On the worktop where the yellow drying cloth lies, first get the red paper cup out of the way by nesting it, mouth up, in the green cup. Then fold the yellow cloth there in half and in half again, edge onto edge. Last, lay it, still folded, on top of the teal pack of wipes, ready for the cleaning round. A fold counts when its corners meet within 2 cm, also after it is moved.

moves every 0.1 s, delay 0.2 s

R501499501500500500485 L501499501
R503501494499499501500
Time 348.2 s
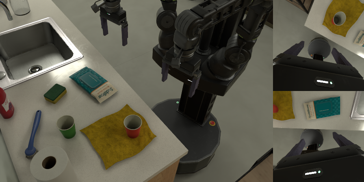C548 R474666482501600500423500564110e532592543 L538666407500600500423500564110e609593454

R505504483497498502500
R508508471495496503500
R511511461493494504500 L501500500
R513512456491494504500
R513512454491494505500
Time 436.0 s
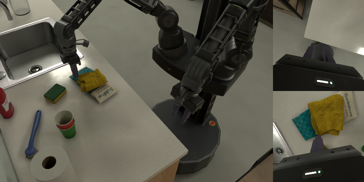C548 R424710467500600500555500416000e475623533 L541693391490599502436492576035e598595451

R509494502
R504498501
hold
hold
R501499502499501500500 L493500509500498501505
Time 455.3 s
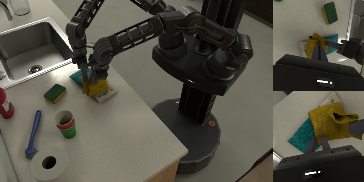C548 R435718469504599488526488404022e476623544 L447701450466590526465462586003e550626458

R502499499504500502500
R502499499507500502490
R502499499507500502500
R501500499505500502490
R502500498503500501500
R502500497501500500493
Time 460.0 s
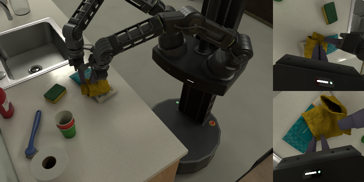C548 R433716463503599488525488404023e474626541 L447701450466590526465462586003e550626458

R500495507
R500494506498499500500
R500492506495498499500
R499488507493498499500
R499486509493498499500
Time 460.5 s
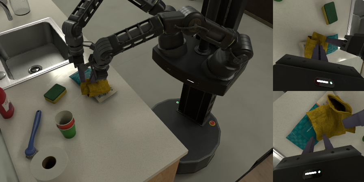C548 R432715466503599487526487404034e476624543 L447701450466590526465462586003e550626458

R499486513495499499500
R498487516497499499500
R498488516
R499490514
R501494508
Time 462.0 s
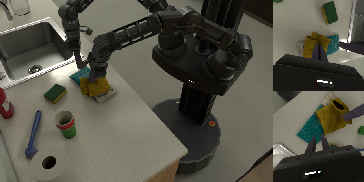C548 R428705478507597475516475405022e481620554 L445702452467592520465468588003e549628462

R494498507499518495500 L495506510491499497500
R494498508499518494500 L495506510491499498500
R493498509500518494500 L496507510492500498500
R493498508500517495500 L497508508492500498500
R494498507499517495500 L497509507493500498500
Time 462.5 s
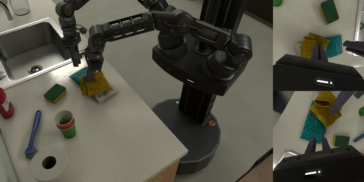C548 R424705482509596472480474405022e481620554 L441706458472596503463486592003e544636471

R494498508499517495500 L497509508494500498500
R494498508500518494500 L498509506495500499500
R494498508500517495500 L499508505497500500500
R495498506500514496500 L501506504
R496499505500510497500 L502505502
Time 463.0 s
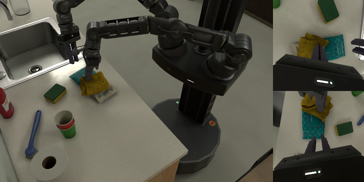C548 R419705486509594469447478418022e481620555 L438711462476597491463499593003e540647474

R499499502500506498500 L501502502
hold
L502499500
hold
L503499500500500500515
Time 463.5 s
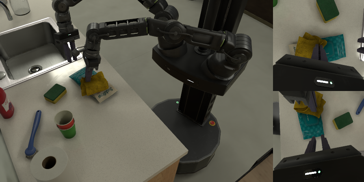C548 R417705488509594467433481428022e481621555 L438714464476597491463500593003e539649474

L502500500
L502501500500500500532
L502502501
L501500503501500501529
L500498505503500502500
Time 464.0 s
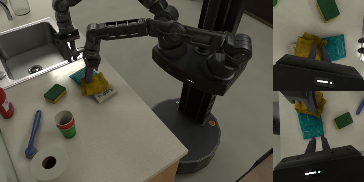C548 R417705488509594467434481428022e481621555 L438714463476597491462499593022e539650474

L500497507504500502500
L500497507504500501500
R501499500499499500500 L499498507504500502500
R501499500499495502500 L499496507505500502500
R502498501500491503500 L500493507505500502500
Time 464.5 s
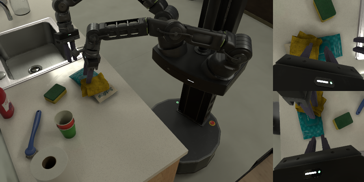C548 R417705488509594467434481428022e481621555 L436714467474596496462493592046e539649474

R503498500500487505500 L501490503504500502500
R503499499500484506500 L502486502504500502500
R502499499500483506500 L505483498505500502500
R502499499500483506500 L508481492507500502500
R503499499499483506500 L513483483508501502500
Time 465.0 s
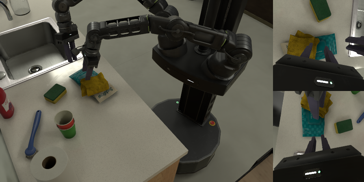C548 R417705488509594468450476417022e481621555 L436710469470595504463485592046e541644473

R503499498500482506500e498505504 L518486475508501502500
R506499496500483506500 L521488472508500501500
R511500493500483506500 L521489472508500501500e513480481
R516500489501482506500 L518490475507501501500e511487482
R519500486502482506500 L515491481506501501500e508491484
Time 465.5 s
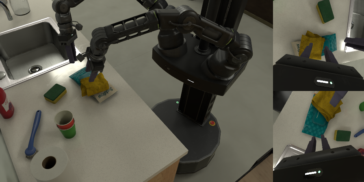C548 R418705487508595470483472406022e480622556 L443702459467593517464471589046e548629465

R520500484502483506500 L509495490
R520500485501484506500 L504498497501500500500
R517500488501486505500
R513500491501489503500 L501499501
R508499494
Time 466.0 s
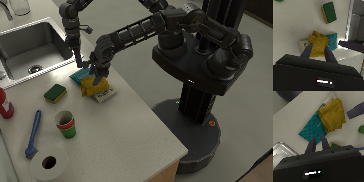C548 R429705479506597475521474406022e482619555 L448699451466590526466462586046e552623459

R504499498500499500500
hold
hold
R503500496502499501503 L508498494
R504500491504498502500 L515497487
R507500487506498502500 L521496480
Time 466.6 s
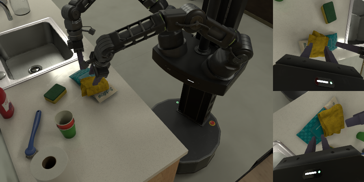C548 R431706477506597476528476407022e483619554 L448699451466590526465463586046e552624459

R508501485507497502500 L524495478
R508502484508497503500 L523495481
R508502484508497503500 L518497485
R507502484507497502500 L510498492
R506503485506498502500
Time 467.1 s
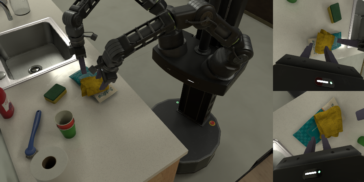C548 R434707471504599486533486407025e479620546 L457697442465590526466462586046e559616455

R506505489505498502500
R506507492
R504507494e498502492
R502506496e500500493
R502502498500500500500e500500496
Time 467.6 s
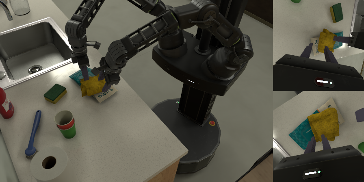C548 R437710463501600498537498407025e476622537 L461697439466590526465462586046e560615454

hold
hold
hold
R501501500
R501503500
R502504500
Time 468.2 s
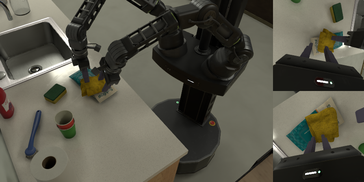C548 R437712462501600498537498407025e476622536 L461697439466590526465463586046e560615454

R502505500
R502506500
R502506499
R502505499
R501504500
